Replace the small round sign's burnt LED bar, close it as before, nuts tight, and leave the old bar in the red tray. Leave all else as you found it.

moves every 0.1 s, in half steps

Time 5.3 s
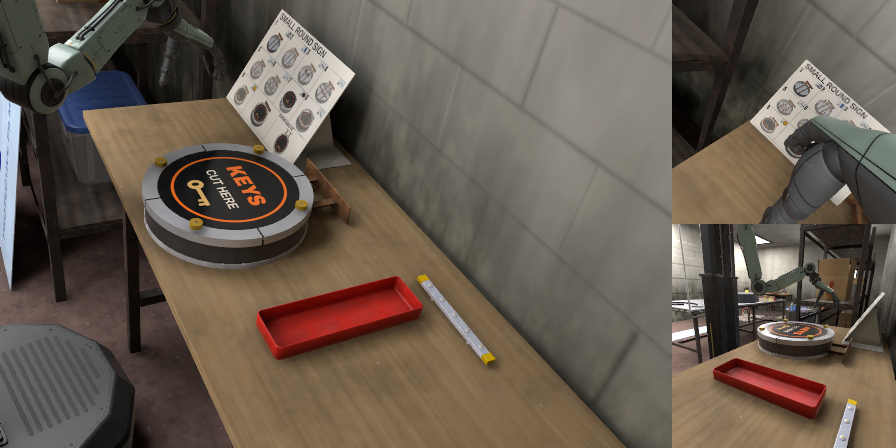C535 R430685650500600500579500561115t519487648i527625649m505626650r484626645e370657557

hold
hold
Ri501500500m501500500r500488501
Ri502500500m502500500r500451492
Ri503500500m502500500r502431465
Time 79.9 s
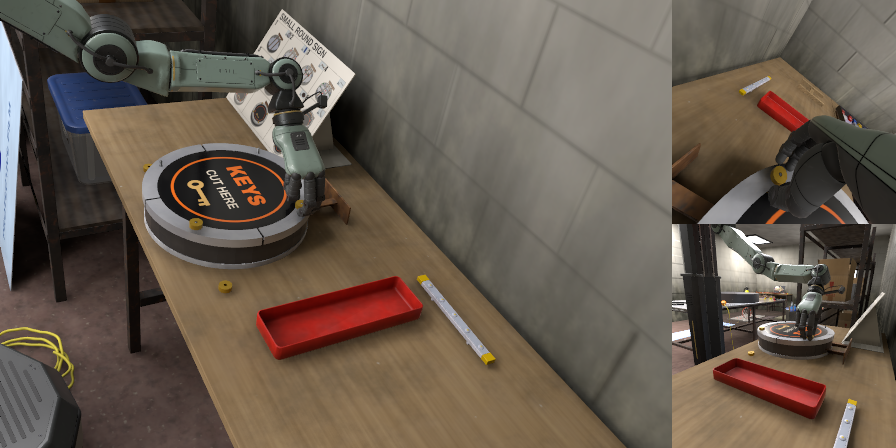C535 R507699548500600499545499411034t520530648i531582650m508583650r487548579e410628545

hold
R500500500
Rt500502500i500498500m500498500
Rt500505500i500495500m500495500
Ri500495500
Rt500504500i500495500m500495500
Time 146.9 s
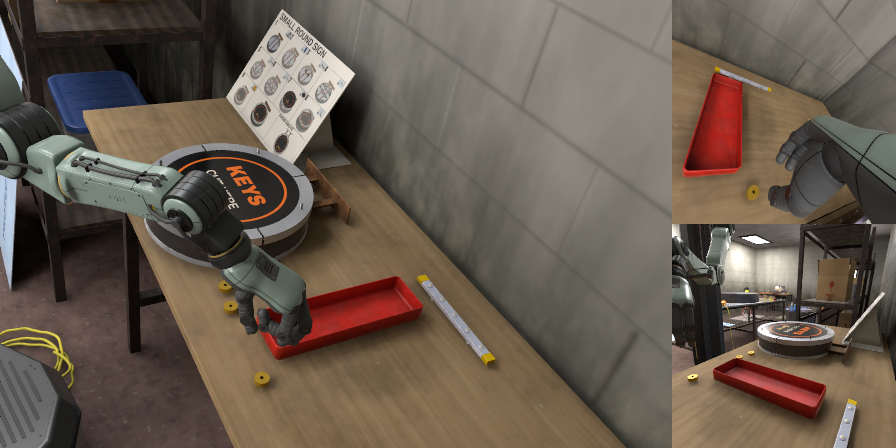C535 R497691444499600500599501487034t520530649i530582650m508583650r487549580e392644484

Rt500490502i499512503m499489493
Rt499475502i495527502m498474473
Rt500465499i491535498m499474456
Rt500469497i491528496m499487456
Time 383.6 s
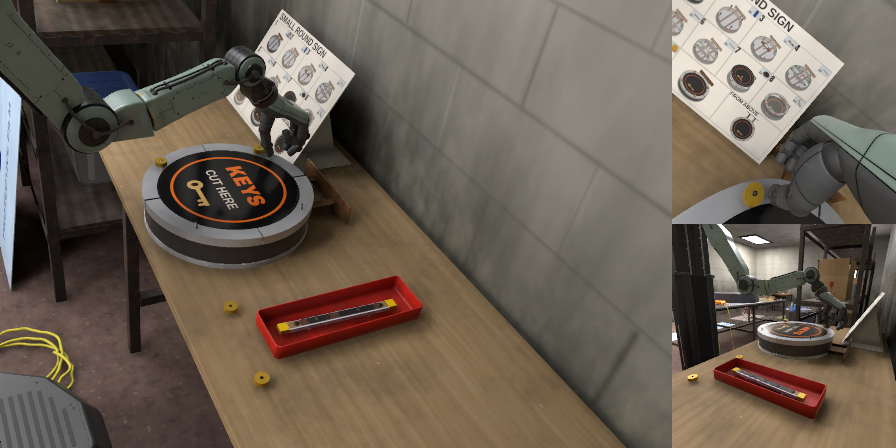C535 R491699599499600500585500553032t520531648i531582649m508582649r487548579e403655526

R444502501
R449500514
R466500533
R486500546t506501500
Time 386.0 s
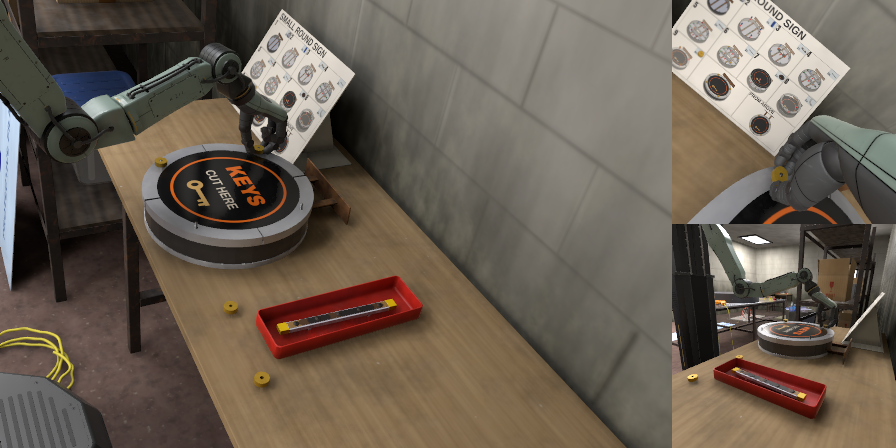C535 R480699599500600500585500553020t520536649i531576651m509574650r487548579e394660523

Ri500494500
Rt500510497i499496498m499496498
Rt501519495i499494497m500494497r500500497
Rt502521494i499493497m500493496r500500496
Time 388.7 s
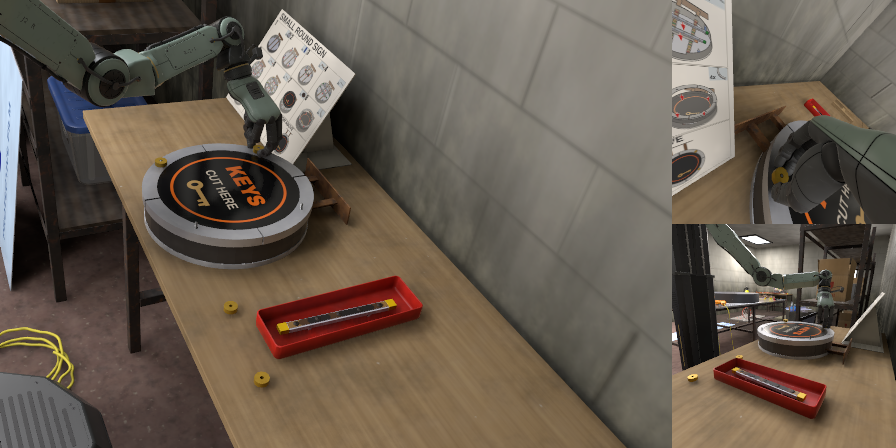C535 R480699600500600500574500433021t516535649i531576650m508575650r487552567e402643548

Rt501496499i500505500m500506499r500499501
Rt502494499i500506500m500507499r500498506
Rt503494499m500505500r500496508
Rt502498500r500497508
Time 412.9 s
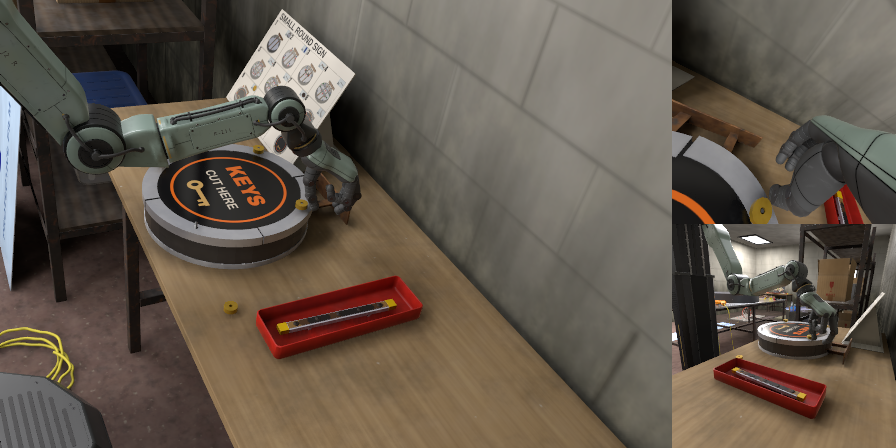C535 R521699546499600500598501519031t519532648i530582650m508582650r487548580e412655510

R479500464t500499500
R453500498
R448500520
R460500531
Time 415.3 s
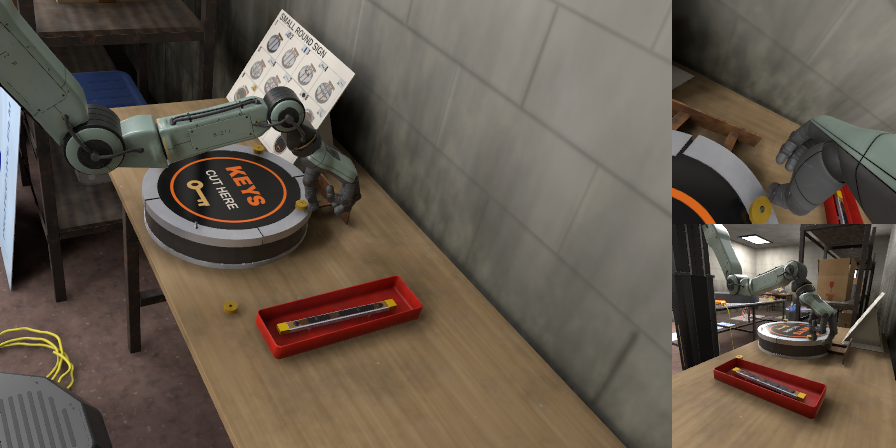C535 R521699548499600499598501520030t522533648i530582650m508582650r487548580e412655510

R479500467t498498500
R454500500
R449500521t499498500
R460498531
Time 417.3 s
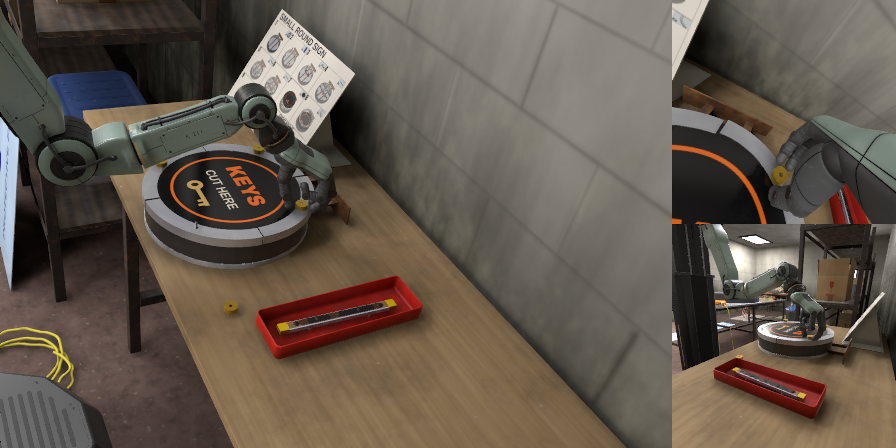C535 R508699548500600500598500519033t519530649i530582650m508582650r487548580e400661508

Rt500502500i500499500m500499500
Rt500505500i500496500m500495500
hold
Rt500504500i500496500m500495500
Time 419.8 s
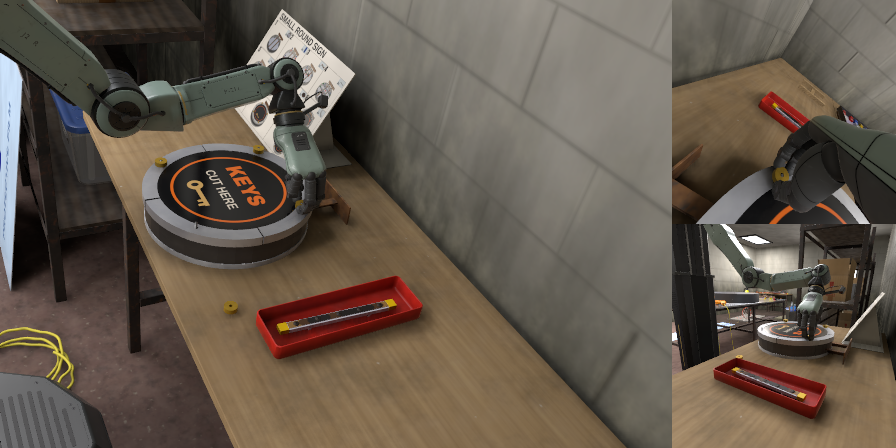C535 R508700548500600500545500411015t517538648i531572649m508573650r487551567e417646528

Rt507518495
Rt503509498i499497499m500495498
Rt500499500i500500501m501500500
Ri500501500m500501500
Rm500501500
Rt501500500i500501500m500501500
Rt500499500i500501500m500502500
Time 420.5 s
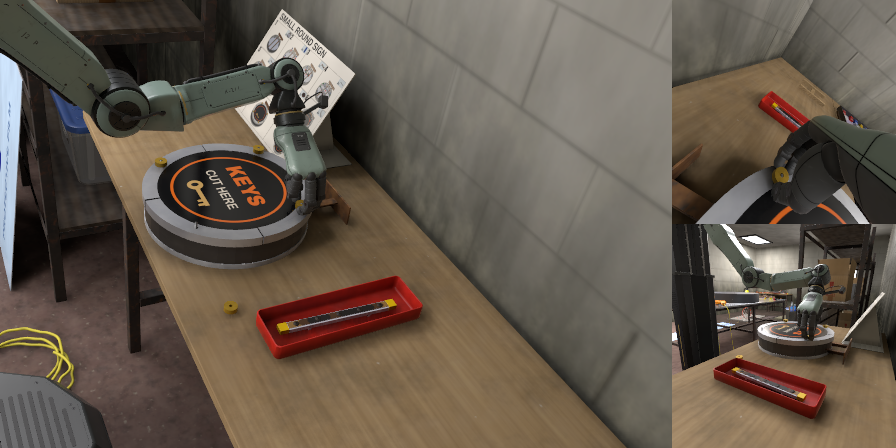C535 R508700548500600500545500411020t517536648i532574649m508575650r487551567e417646528

Rt501495500i500506500m500506500r500499501
Rt502490500i499511500m500509500r500498506
Rt502492500i499511500m500508500r500497508
Ri500506501r500498508
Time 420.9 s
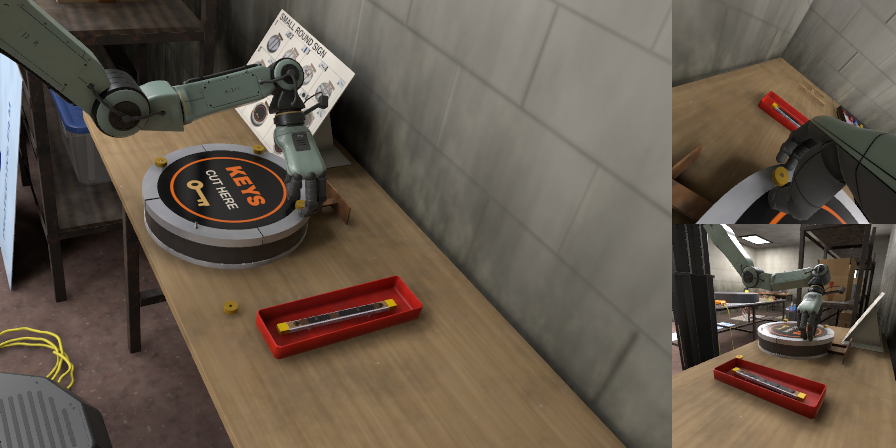C535 R508700548500600500545500411039t519527648i531585649m508585650r487548574e417646528

Rt501499500r500500506
Rr500500504
R500498500500488500500
R500498500502466501500r500500501
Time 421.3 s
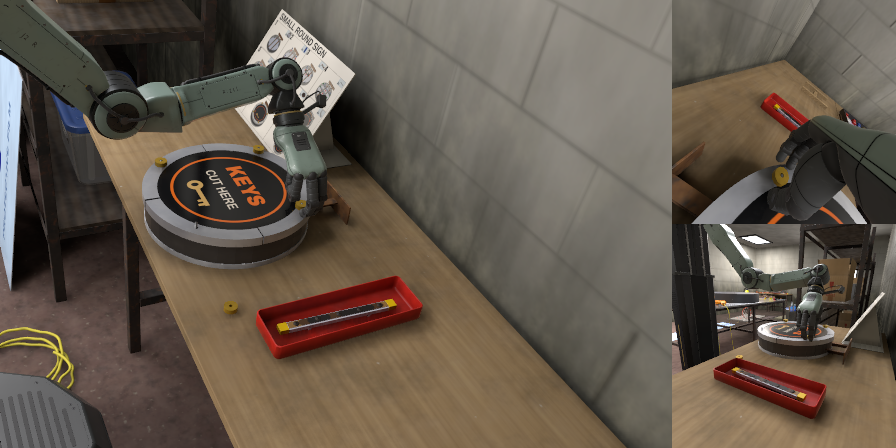C535 R508699548500600500552500414040t519526648i531586650m508586650r487548579e416647527

R498500499502446501500r500500501
R498500499500434500500
R498500499501426498500
R499500497501426498500
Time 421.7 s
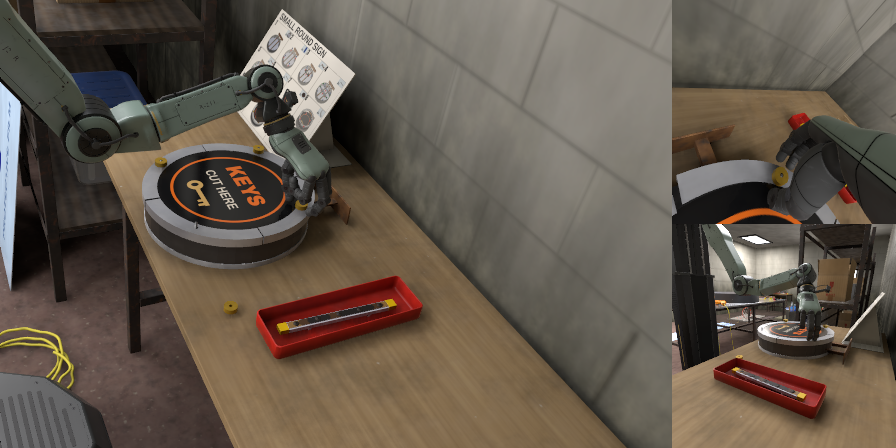C535 R508699548499600500587501451040t519526648i531586650m508586650r487548580e407656519

R499502497501428498500
R500500500501438498500
R500500500501466498500
hold
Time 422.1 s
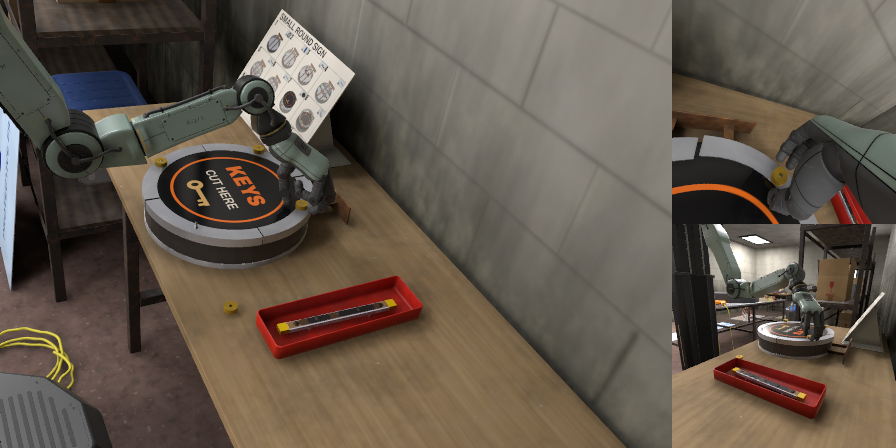C535 R508699548500600500599500484040t519526648i531586650m508586650r487548580e401660512

hold
R502500501500500500500
hold
hold
Rt500502500i499496500m500497500
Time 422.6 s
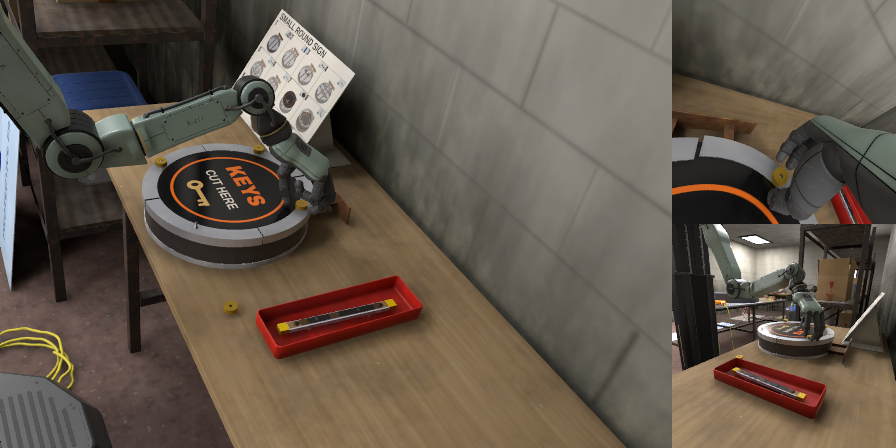C535 R508699548500600500599500485040t519526648i531586650m508586650r487548580e401660512

Rt500505500i499494500m500495500
Ri500493500m500495500
Rt500504500i500493500m500495500
Rt500503500i500493500m500495500
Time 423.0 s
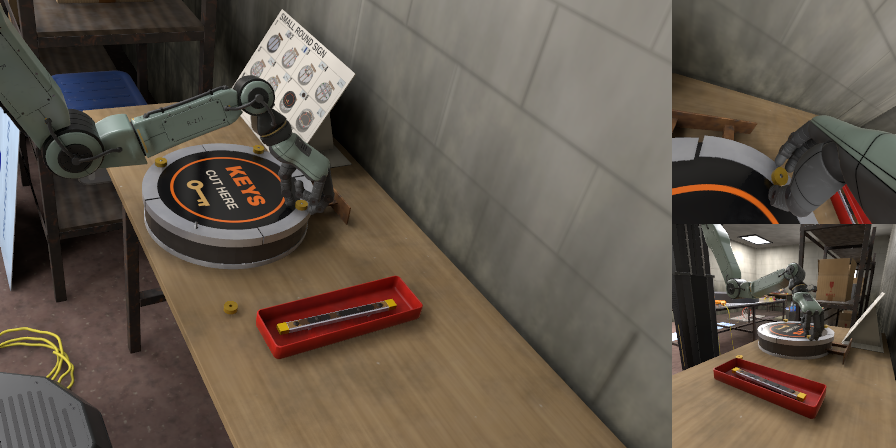C535 R508699548500600500599500484029t519531648i531578650m508580650r487548580e401660512

Rt500504500i500493499m500495499
Rt500504500i500493499m500495499
Rt500504500i500499500m500495500
Rt500499500
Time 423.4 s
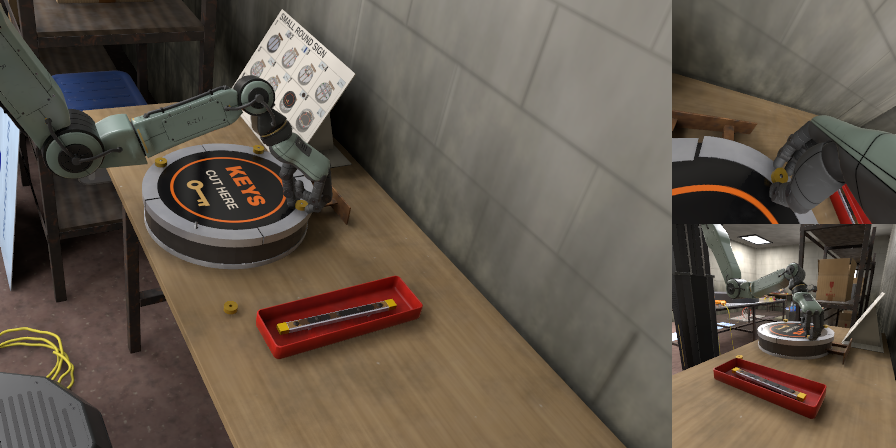C535 R508699548500600500599500484020t519534649i531573650m508573650r487548580e401660512

Rt500504499i499497499m500500499
Rt501512497i499492498m500497498r500500497
Rt501515496i499491497m500495497r500500496
R498500499500504500500
R498500499500520500500m500494498r500500496
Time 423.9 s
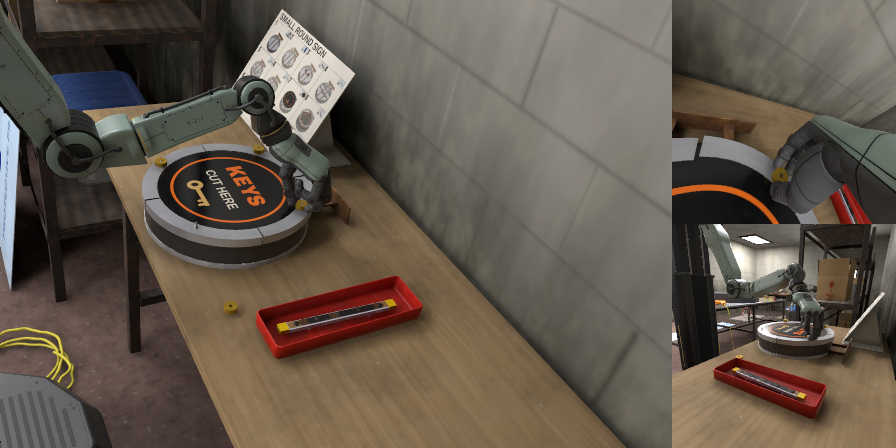C535 R508699548500600500599500484017t520536648i531572650m508573649r487548576e401660512

R500500500500538500500i498491497
R500500500500554500500r500500497
R500500500499566502500t503513497i498492498r500501497
R500500500499574502500t506513497r500501497
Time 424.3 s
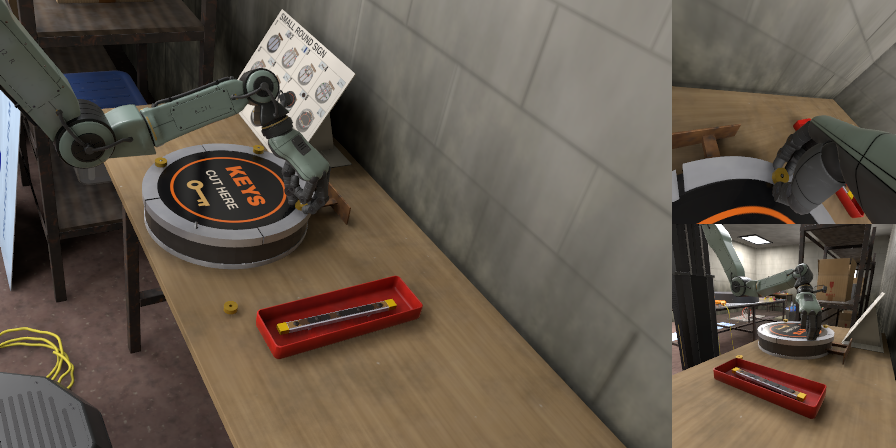C535 R508700548500600500585500448016t515537648i531570650m508573649r487549572e406656518

R500500500500578500500t507515496i498492497m500493497r500501497
R500500500500578500500t508517496i498491497m499492497r500501497
R497500501499572502500t509519495i497491497m499491496r500501498
R498500499499548502500t510519495m499490496r500502499
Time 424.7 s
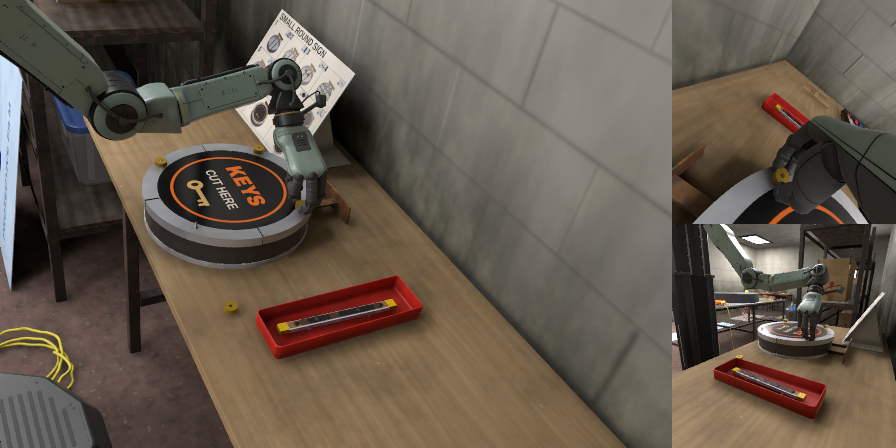C535 R508700548500600500543500410015t514538648i532570650m508574650r487550568e418645528

Rt511518495i497490497
hold
hold
R498498499500500500500t513519494i497490496
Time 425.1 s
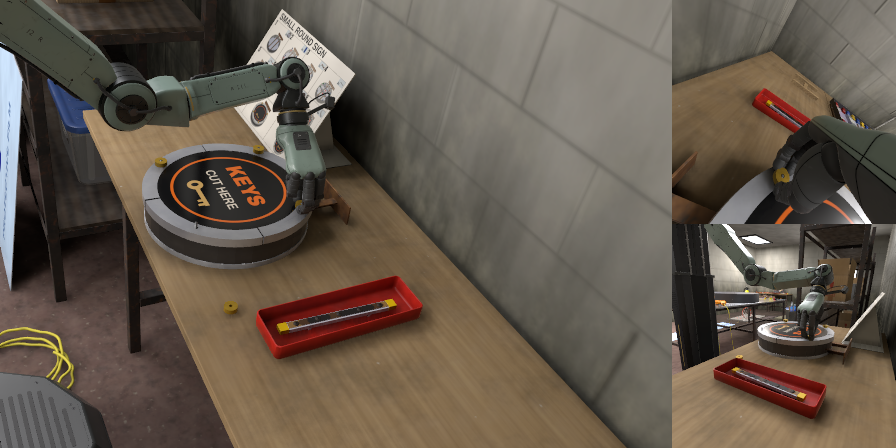C535 R508699548500600500536500407015t514537648i531570650m507574650r487552568e420643530

hold
hold
hold
R498498499500500500500t514519494m500489495
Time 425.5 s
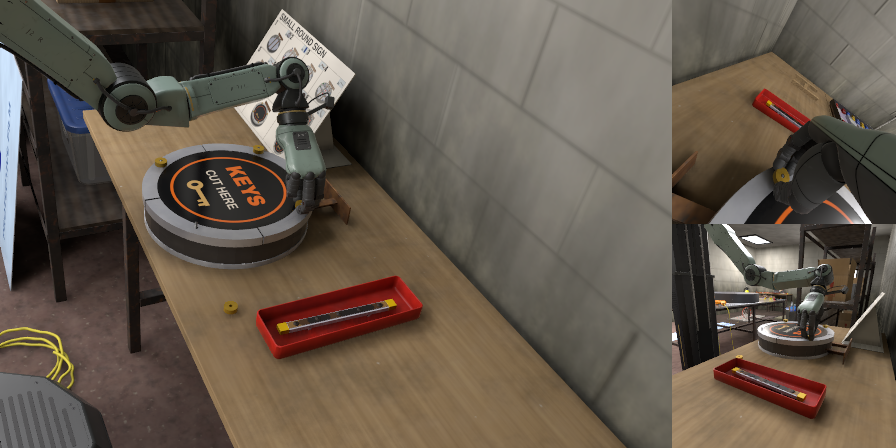C535 R508699548500600500537500407015t515537648i531570650m507574650r487552568e420643530

hold
hold
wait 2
Rt507510498i499494498m500494498
R498500499502502501500t500501500i500500501m500499500
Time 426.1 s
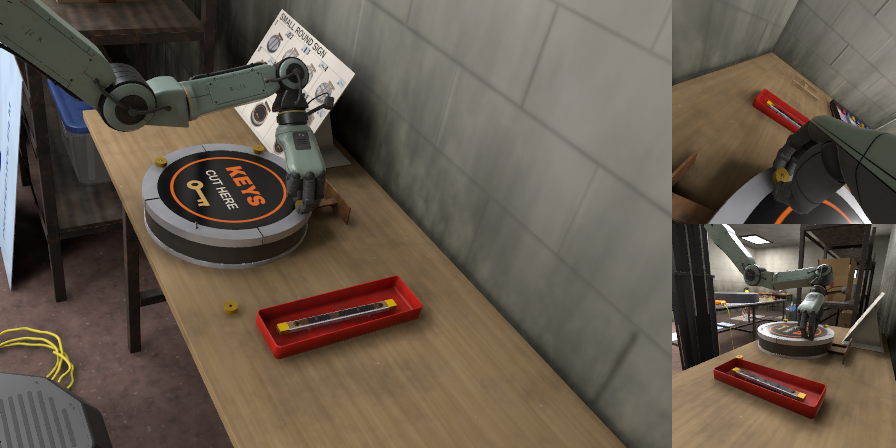C535 R508699548500600499537499407016t516537648i532570650m508574650r487552568e419643530

Rt500499500i500501500m500501500
R498500499502502501500
Rt501500499i499500499m500501499
Rt501499500i499500500m500501500
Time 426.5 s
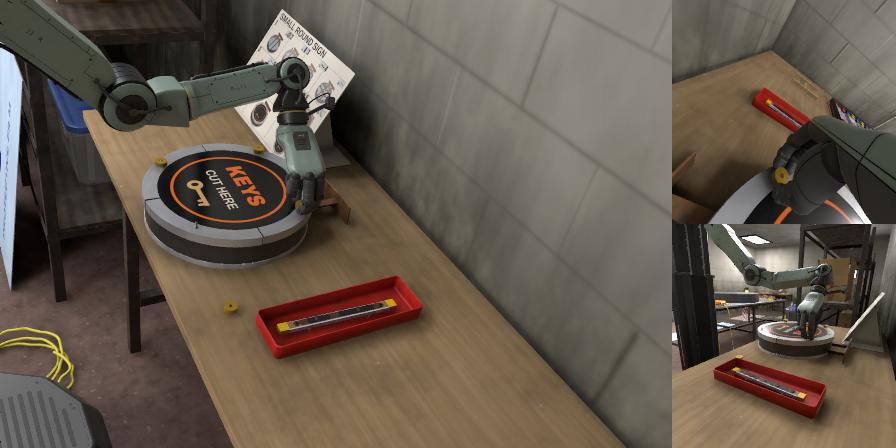C535 R508699548500600500536500407020t515535648i532573650m508576650r487552568e420643530

Rt501495500i499504499m500505500r500500501
Rt503492500i499511499m500507500r500498505
Rt503495501i499511499m500505500r500499506
Rt502499500i500506500r500499507
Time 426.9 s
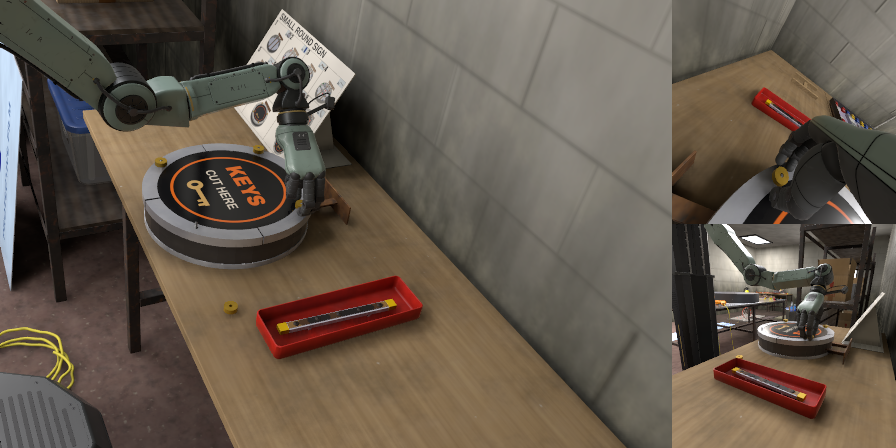C535 R508699548500600500536501407033t517529648i531581650m508581649r487550571e420643529

Rt501502500i500500501r500499506
Rr500498505
R500492500i500498500r500499503
R500478500
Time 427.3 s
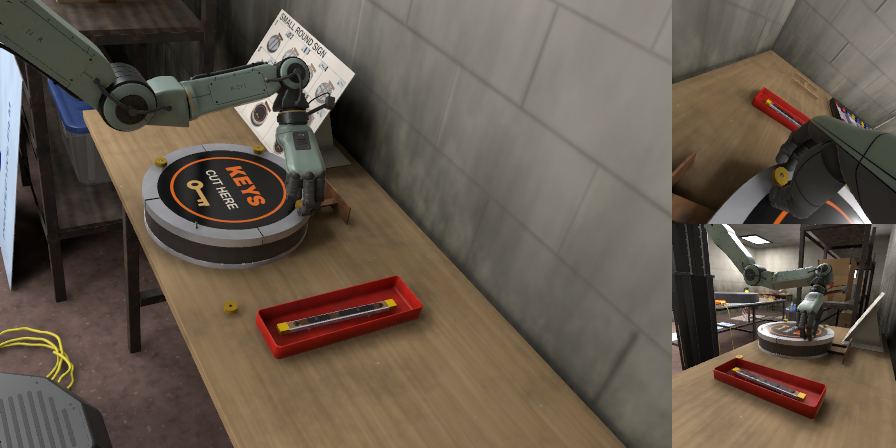C535 R508699548500600500536501407033t519530648i531583650m508582650r487548579e420643529

R496468492500492500500t501500501
R490468479500478500500
R485474466500466500500
R480488455500456500500
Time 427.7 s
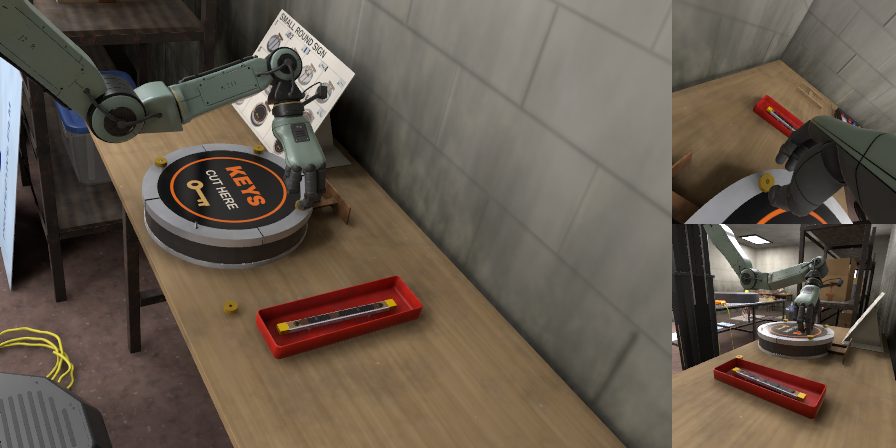C535 R506692544500600501550501413033t519530649i531582650m508582650r487548579e414649525

R475504447500448500500
R474512442500442500500
R470512437500438500500
R470510434500436500500
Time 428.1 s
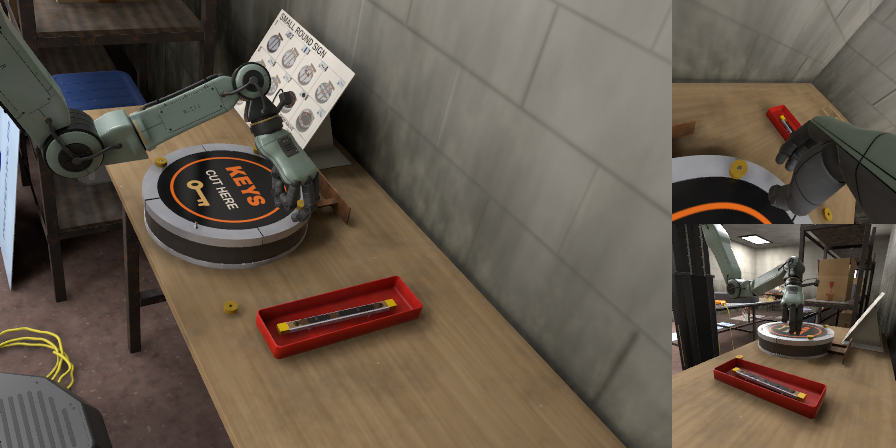C535 R500694531499600500581501442033t519530649i531582650m508582650r487548579e399661511

R470510437501436498500
R471510439501438498500
R473512441500442500500
R476510443500444500500
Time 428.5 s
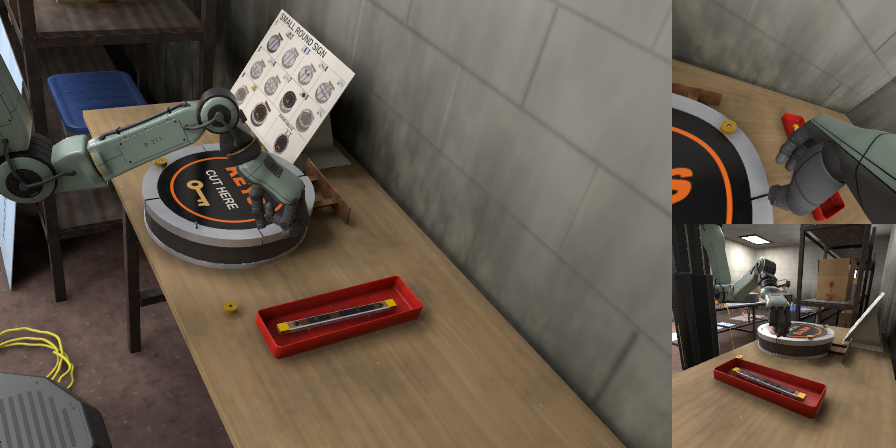C535 R495695519500600501598501480033t519530649i531582650m508582650r487548579e385667499

R475510444500444500500
R475510444500446500500
R476510446500446500500
R476508446500446500500
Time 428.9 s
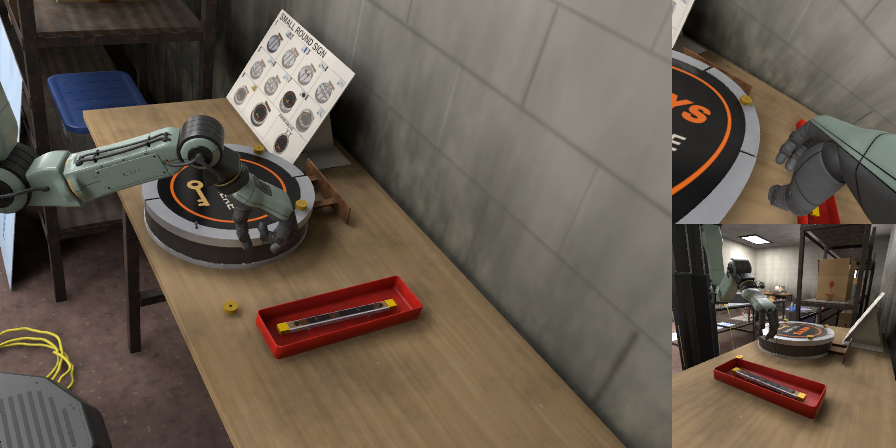C535 R489698507500600500597500522033t519530649i531582650m508582650r487549579e380669493

R475510447500446500500
R475512444500442500500
R473514441500440500500
R474528439499440502500
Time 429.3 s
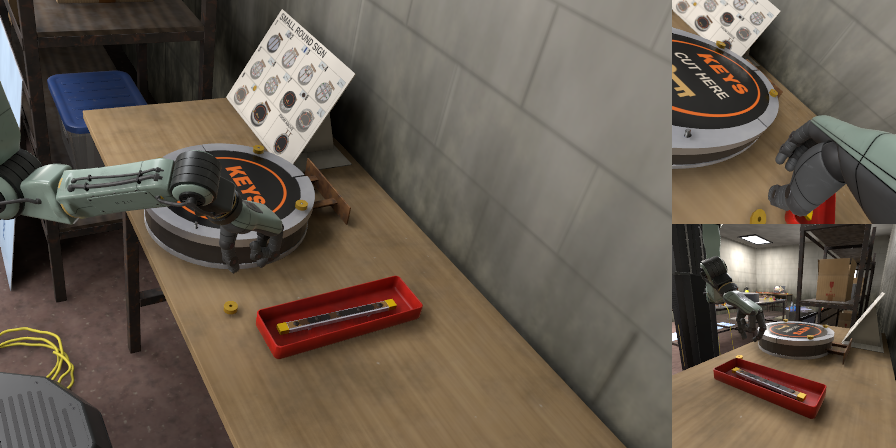C535 R483700493501600500576499566033t519530649i531582650m508582650r487549579e383668487

R476548443499444502500
R484554460499460502500
R492548483499482502500
R497530498
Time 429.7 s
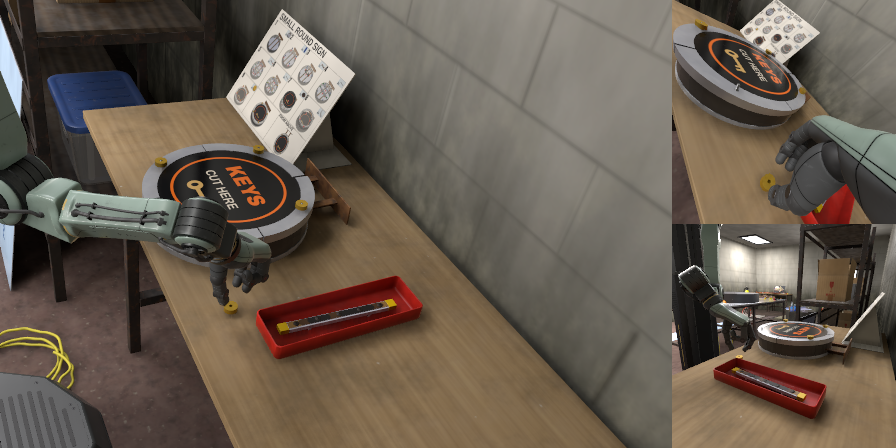C535 R479711484500600500553500585033t519530649i531582650m508582650r487549579e387667483

R499512502
R500502500500500500500
hold
R500500500
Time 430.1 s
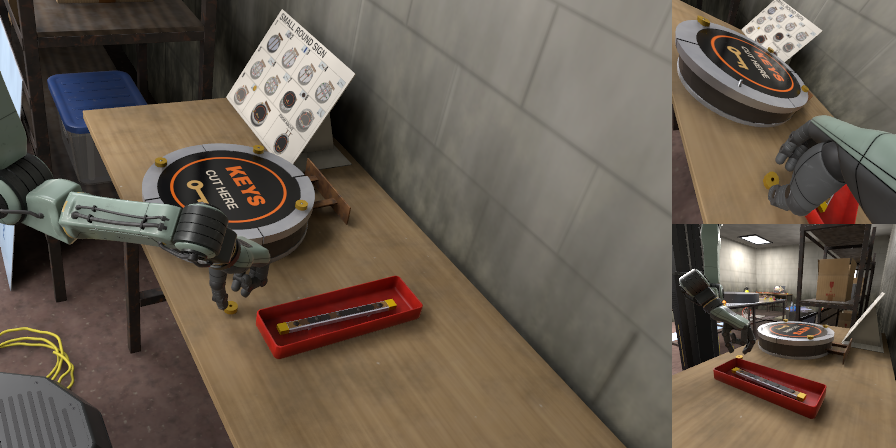C535 R479713484500600500553500585033t519530649i531582650m508582650r487549579e387667483

R499508502
R499520502
R499530502
R500534500
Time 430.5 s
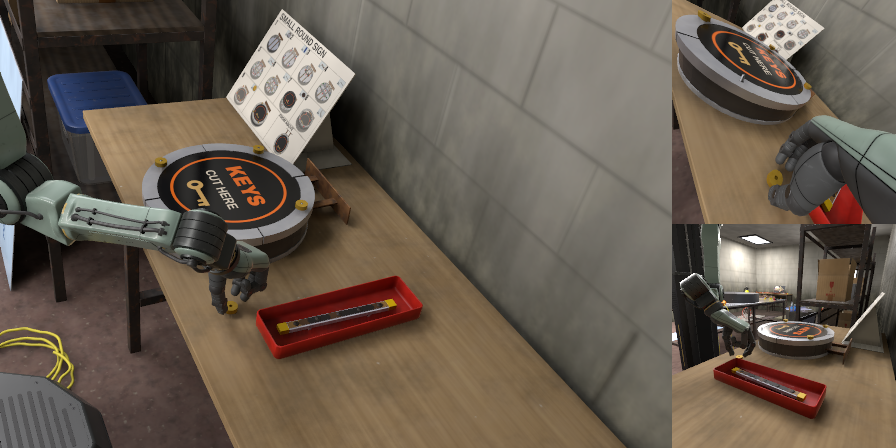C535 R479716485500600500553500585033t519530649i531582650m508582650r487549579e386667484

R500524500
hold
hold
R500500500
Rt500502499i500499500
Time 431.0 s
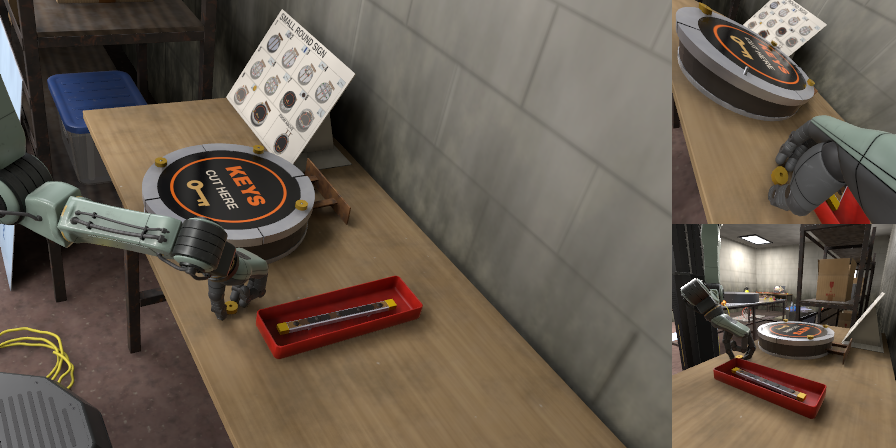C535 R479720485500600500553500585033t520530649i531582650m508582650r487549579e386667484

Rt500505499i500496500m500496500
Rt500505500i500495500
Ri500495500m500496500
Rt500503500i500495500m500496500
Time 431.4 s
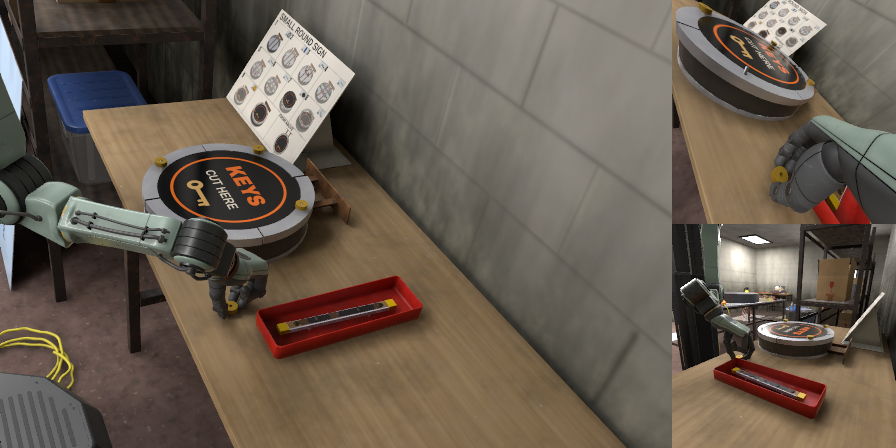C535 R479720485500600500553500585023t520535649i531576650m508578650r487549579e386667484

Rt500504500i500495500m500496500
Rt499500500i500499500m500496500
Rt500499500i500501500m500495501
Rt500502499i500498499m500501500
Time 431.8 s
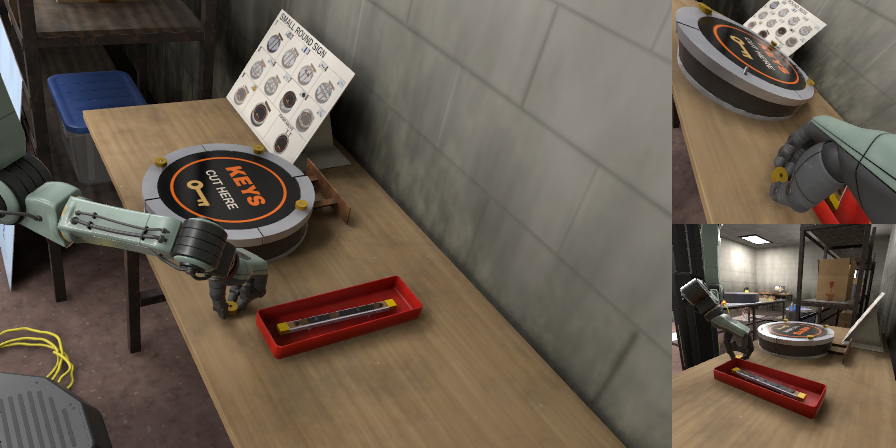C535 R479719485500600500553500585020t519535649i531575650m508573651r487549579e386667484

Rt501508498i499495499m500499499r500500499
Rt501511498i499494499m500498498r500500496
R500490500
R499476502500498500500t501509498i499494498m500496498r500500496
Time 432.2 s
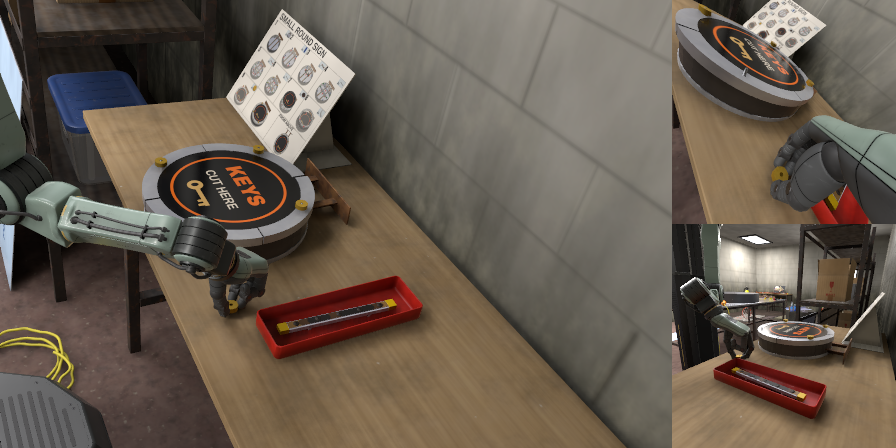C535 R479718485500600500553500585018t519538649i531574651m508574650r487549576e386667484

R492456512500494500500r500500497
R483436525500490500500r500500497
R471436543500484500500t501511497i499494498r500501497
R461446561500476500500t501512497i499493498m500496499r500501497
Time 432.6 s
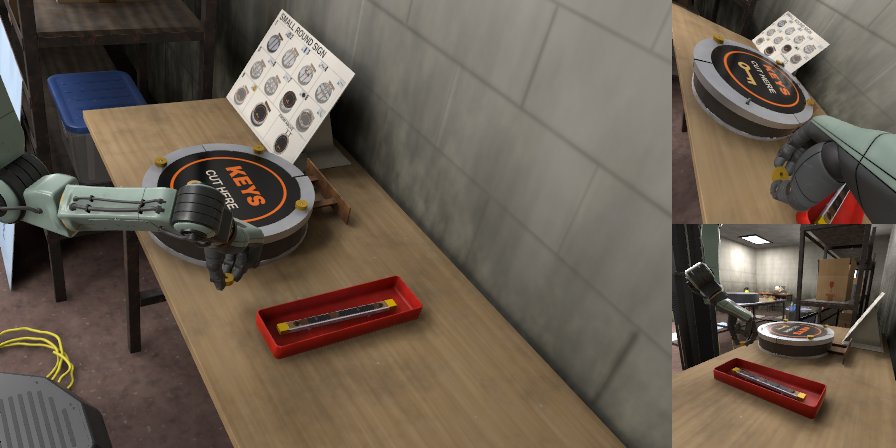C535 R474706492501600500544500590017t519538649i531574650m508574649r487549572e385667485

R455452571499472502500t501513496m500495498r500501497
R454454572499472502500r500501497
R454454572502472501500t502512497
R454454572502472501500i498492498r500501498
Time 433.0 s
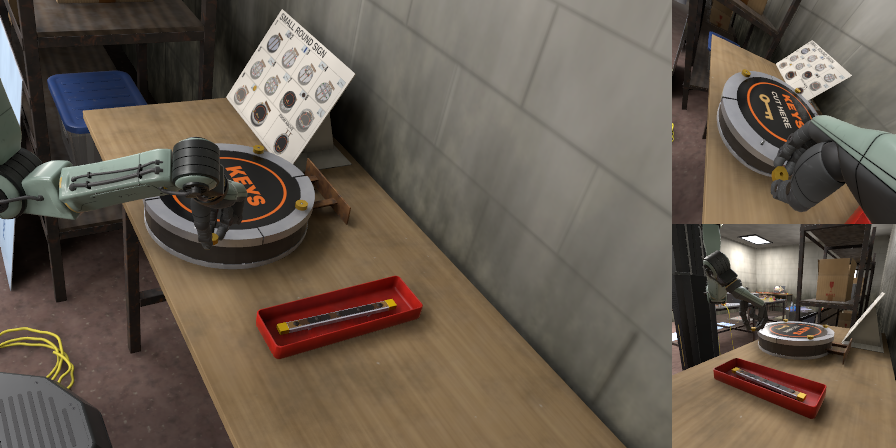C535 R464695507501600499524501597017t519538648i531574650m508574649r487550568e382668489

R453464570502474501500
R454476568502474501500
R469498549502480501500
R488522521
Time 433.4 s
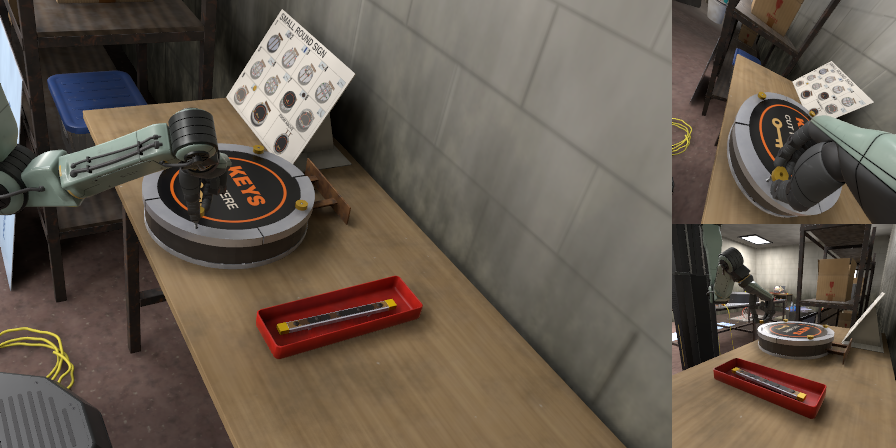C535 R457692519501600499508501600017t519538649i531574650m508573649r487551567e380669492

R498526503
hold
R500502500
hold
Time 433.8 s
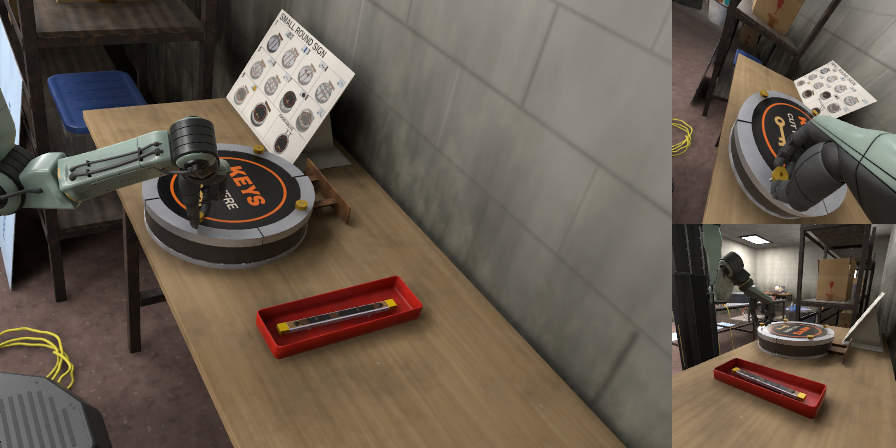C535 R456695519501600500508500600017t519538649i531574650m508573649r487551567e379669492

hold
hold
hold
R497502501
R496504502
